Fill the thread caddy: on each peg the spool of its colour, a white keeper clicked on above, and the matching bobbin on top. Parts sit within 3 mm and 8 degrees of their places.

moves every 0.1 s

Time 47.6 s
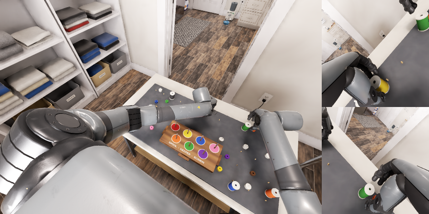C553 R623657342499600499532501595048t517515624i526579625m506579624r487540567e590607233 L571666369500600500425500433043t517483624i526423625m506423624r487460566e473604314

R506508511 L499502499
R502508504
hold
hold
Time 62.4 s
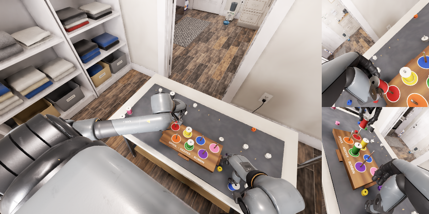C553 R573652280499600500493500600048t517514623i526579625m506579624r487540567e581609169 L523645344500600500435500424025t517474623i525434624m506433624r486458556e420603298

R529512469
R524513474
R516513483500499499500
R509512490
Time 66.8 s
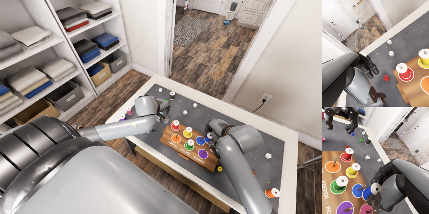C553 R558643318500600499492501600025t517526623i525567625m506568624r486542557e582618209 L502647348501600500457501410048t517486624i526421625m506421625r487459566e410600287

R489502522 L449499509500483501500
R494506513 L450500508500483500500e479485476
R497505506 L450502508500483500500e482486476
L449503509500483501500
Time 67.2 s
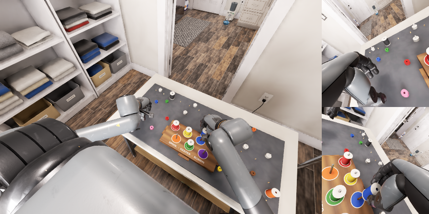C553 R555645324500600499492501600025t517526623i525567625m506568624r486542557e580618216 L479648351501600500481500402048t517486624i526421625m506421625r487460567e401594276

L450504509500483501500
L450506509500483501500
L450508509500484501500
L451511509500485500500e496495481
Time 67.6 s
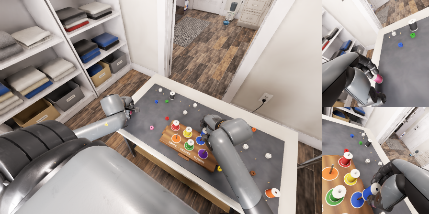C553 R555645324500600499492501600025t517526623i525567625m506568624r486542557e580618216 L457650355500600500506500400048t517486624i526421625m506421625r487460567e397591266

L457515507500487500500e498497485
L467517506500490501500e501501489
L480517504500493501500e504506494
L492515502501496500500e504507497
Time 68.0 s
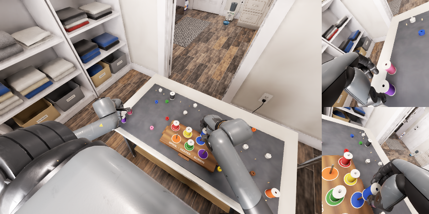C553 R555645324500600499492501600025t517526623i525567625m506568624r486542557e580618215 L445658357500600500519500402048t517486624i526421625m506421625r487460567e398591261

L498509500e503504498
hold
hold
hold
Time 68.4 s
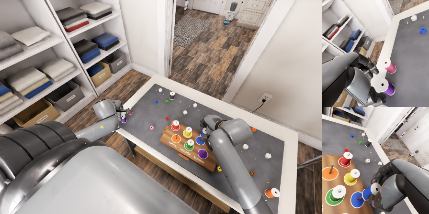C553 R555645324500600500492500600025t517526623i525567625m506568624r486542557e580618216 L445659358500600501520501402048t517486624i526421625m506421625r487460567e398592260

R500502500 L503504500t500497500i500503500m500503500
R500505501 L505508500i500501500m500501500
R500506501 L504513500t500493499i500503499m500503499r500500498
R500505500 L502517499t500497500i500503500m500503500r500501500
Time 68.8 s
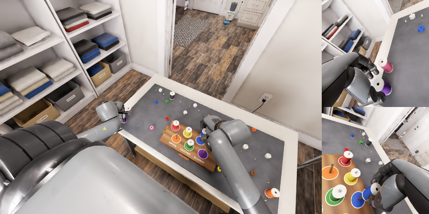C553 R555647324500600500492500600025t517526623i525567625m506568624r486542557e579618215 L446664357500600501520500402041t517481623i526424624m506423624r487460566e400595261

R500505499 L501515499t500497500r500500499
R500506499 L500509500500500500500t500500501m500501500r500500501
R500504500 L500505500t500498500m500501500
Lt500501500
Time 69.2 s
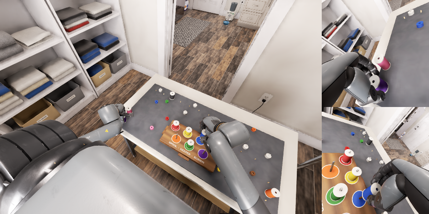C553 R555649324500600500492501600025t517526623i525567625m506568624r486542557e579619215 L446667358500600500520500402038t517480624i526426625m506426624r487460567e401597261

R500500500
Lt500501500
R500502500 Lt500497500i500503500m500503500
R500511500 L499499499500501500500t500494500i500505500m500505500
R500521499 L500499500500502500500i500505500m500505500
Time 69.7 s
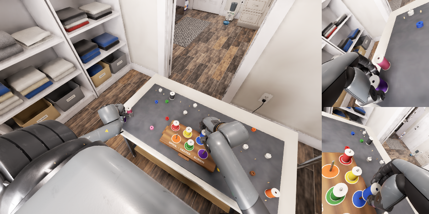C553 R555651324500600499492501600025t517526623i525567625m506568624r486542557e579619214 L446667357500600500519500402034t517478624i526428625m506428625r487460567e401596261

R500525499 L500499500t500495500i499505500m500505500
R500524500 L500500500500501500500t500495500i499505500m500505500
R500518500 Lt500500499i499506500m500505500
R500510500 Lt500496499i500502499m500501499
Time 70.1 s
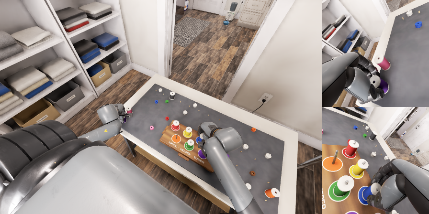C553 R555660324500600499492501600025t517526623i525567625m506568624r486542557e577619213 L446667358500600501518500402027t517475624i525432625m506432625r487460567e401596261

R500504500 Lt501491498i500502499m500502499r500500498
Lt501486497i500502498m500502498r500500497
Lt501488498i500504499
Li500506499m500505499r500500497
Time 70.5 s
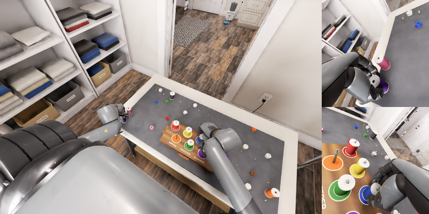C553 R555662324500600500492500600025t517526623i525567625m506568624r486542557e577620213 L446667358500600500518500402025t517473623i525432624m506432624r487460564e401596261

Rt501507499i500496499m500497499 L501498500m500506498r500500497
R500500500500502500500t500502500i500499500m500499500 L502489500500501500500
R500500500500503500500t500499500i500501500m500501500 L506480499500503500500r500500497
Rt500499500i500502500m500502500 L520475497500507500500e492490509
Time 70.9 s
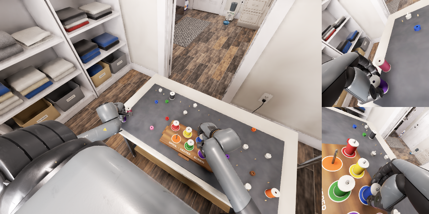C553 R555662324500600500495500600027t516525624i525568625m506569624r486542557e577620213 L448663357500600500516500401025t516474624i525432625m506433624r487460561e399594261

Rt500499500i500502500m500502500 L534474494500510500500e494492514
Rt500498500i500503500m500503500 L543477492500512500500m500505499r500499497
R501497500t500494500i501506500m500506500r500499502 L548480490500514500500
R500488500t500491500i501509500m500508500r500499505 L549484489500515500500
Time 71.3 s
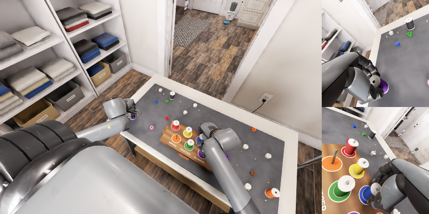C553 R555661324500600500495500600033t516523624i526571625m506572624r487542557e576620213 L465653354500600501498501400025t516474624i525432625m506433625r487459558e398593267

R501476499r500499505 L550485487500515500500
R507467493500502500500m500504500r500499506 L549487485499515500500t502490497r500498499e508505524
R516465486500504500500r500499505 L549487484499516500500e509504526
R527475475500505500500r500499504 L549488483500517500500e512507525
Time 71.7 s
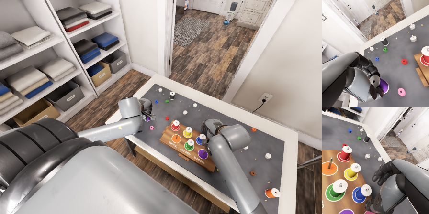C553 R557651322500600500497500600047t516515624i526579625m506579624r487541563e579619211 L484648349500600500478500402025t516474624i525432625m506433625r486458557e402595277

R537488467500505500500r500500503 L549489481500517500500e514509523
R541497462500506501500 L549489479500517499500e517510523
R542500461499506500500 L548490477500517499500
R541503462499507500500 L546492476500517499500
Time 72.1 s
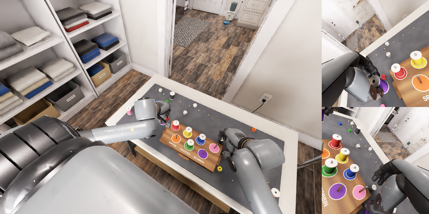C553 R572646308499600500505500600047t516515624i526579625m506579624r487540567e583617194 L505643341500600501454500411025t517474623i525432625m506433625r486457556e410600287

R541505463500507500500 L546492475499517500500
R541507462500507500500 L545494474499517500500
R541508462499507500500 L545494472500517499500
R541508462499507500500 L544495470500516499500
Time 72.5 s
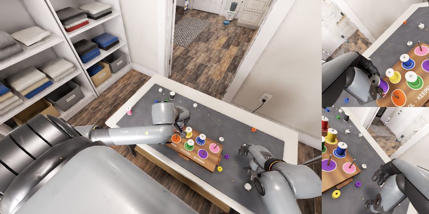C553 R591648291499600500516500599047t516515624i526579625m506579624r487541567e585611176 L525640329499600500433500426025t517474623i525432625m506433625r486457556e422606295

R541509463500507499500 L543497469500515500500e533510516
R540511463500506499500 L542499468500515500500e534510514
R539512463499506500500 L540501467499514500500e534510509
R537513466499505500500 L535505469499512499500e530509504
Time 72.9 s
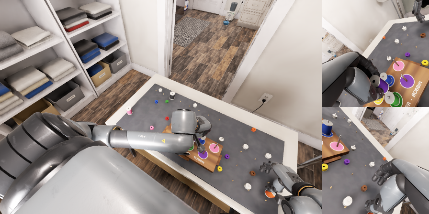C553 R608652275500600500525500597047t516515624i526579625m506579624r487541567e584603163 L543639316499600501418500443025t517474623i525432625m506433625r486457556e437611301

R531513471500504500500 L529509473500509499500e524507502
R521513480500503499500 L518512482500507499500e515505500
R512512489500502499500 L509513491500505500500
R505508496 L503508497
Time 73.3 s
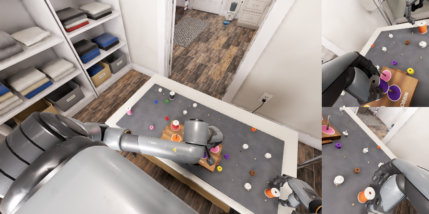C553 R620658264500600500531500595047t516515624i526579625m506579624r487541567e583599158 L554644306500600501411500455025t517474623i525432625m506433625r486457556e444613302

hold
R500500500 L499500500499500499500
hold
hold
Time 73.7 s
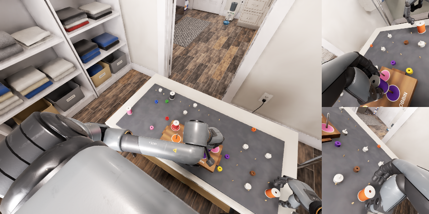C553 R621659264500600500531500595047t516515624i526579625m506579624r487541567e583599157 L555645306500600500411500455025t517474623i525432625m506433625r486457556e444613301

R499503502t500503500i500497500m500497500 L500503502
R499508503t500504500i500495500m500495500 L500506503
R500514503t501501500i500499500m500500501 L500506502
R500518501t501505500i500498500m500499500r500500499 L500505501
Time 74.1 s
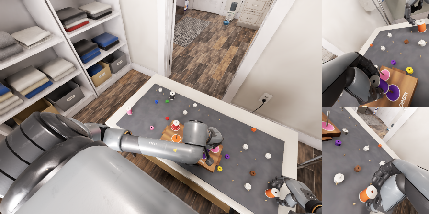C553 R621662265500600500531500595041t516518624i526575625m506576625r487541567e582601159 L555647306500600500411500455025t517474623i525432625m506433625r486457556e443613301

R500515500t500502500m500498500r500499500 L500506500
R500509500t500502500i500498500 L500506499
R500504500t500506499i500496499m500495499r500500498 L500504499
Rt500499500i500499500m500499500r500501500
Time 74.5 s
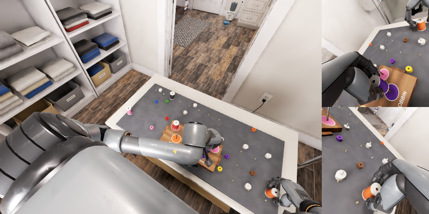C553 R621667265500600500531500595038t517520624i526574625m506574625r487540567e581602160 L555649306500600500411500455025t517474623i525432625m506433625r486457556e443613301

Rt500499500
Rr500500501
R500500500500501500500t500502500i500498500m500497500 L500501500
R500500500500502500500t500505500i500495500m500495500 L499511501
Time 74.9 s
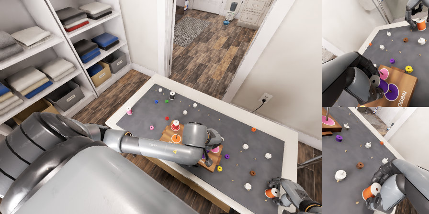C553 R621667265500600500532500595035t517521623i526573625m506572624r487540566e581602160 L555650306500600500411500455025t517474623i525432625m506433625r486457556e443613301

R500500499500503500500m500495500 L499521501
Rt500504500i500495500m500495500 L499526500
Rt500504500i500495500m500495500 L500524500
Rt500499500i500495500m500501500 L500518500
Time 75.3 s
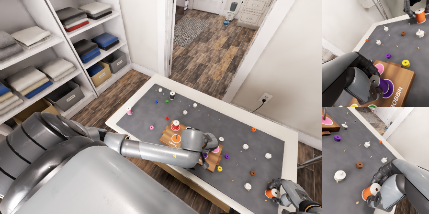C553 R621667265500600500534500594026t517524624i525567625m506567625r487540566e580603160 L555660307500600500411500455025t517474623i525432625m506433625r486457556e442614298

R500500500t500501500i500499500m500499500 L500510500
Rt500505499i500499499m500497499r500500499 L499504500
Rt501509498i500498499m500495498r500500497
Rt501507499m500497499
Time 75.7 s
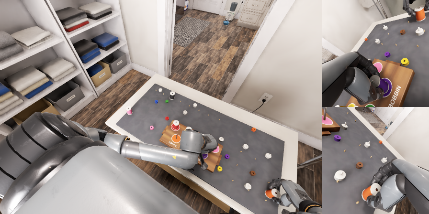C553 R621667265500600500534500594025t517525623i525567624m506567624r487540565e580603160 L555662307500600500411500455025t517474623i525432625m506433625r486457556e442615297

Rt500507499m500497499r500500497
Rr500500497 Lt501493499i500504499m500504499
Rt500508498i500496499m500495498 L500500500500499500500t500498500i500501500m500501500
R500498501r500500497 L500500500500498500500t500501500i500499500m500499500
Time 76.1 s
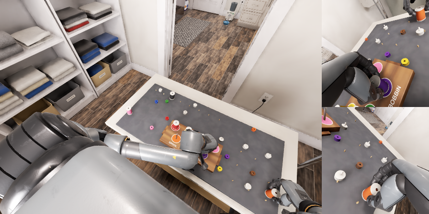C553 R621667265500600500534500594025t517525623i525567624m506567624r487540561e580603160 L555662307500600500411500454026t517475624i525432625m506433625r486457556e442615297

R497490502500499500500r500500497 L500500500500498500500t500501500i500498500m500498500
R492482505m500495499 Lt500501500i500498500m500498500
R479480514500498500500t501509498r500501498 Lt500502500i500497500m500497500
R466481522500496500500r500501498 L500497500t500505500i501495500m500494500r500501502
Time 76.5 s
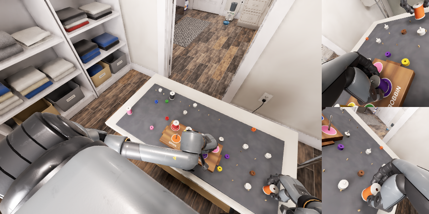C553 R614660269500600500531500595025t517526623i525567624m506567625r487541558e580603160 L554662307500600500412500453031t517477624i526429625m506430625r486457556e442615297

R459483527500495500500 L500488500t500509500i501491500m500491500r500502505
R456484528500495500500i500496499r500501499 L499477501m500492500r500503506
R456485528500495500500t500510498i500495499m500494498 L493468506500498500500r500502507e495493509
R456486528500495501500r500501499 L483466511500496501500r500501505
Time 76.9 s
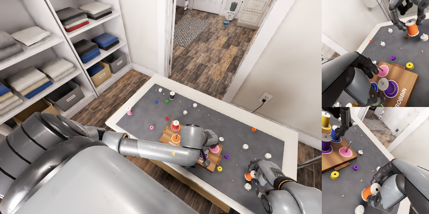C553 R596653281500600500524500597024t517526623i525566624m506567625r487542557e578609167 L552651308501600500413501451047t517485624i526421625m506421625r487460563e441614299

R455487529500494501500 L470475519500494500500r500500504
R454487529500494500500 L459487526500493500500
R455487529500494500500 L455495530500493500500
R455488529500494501500 L454498531500493500500
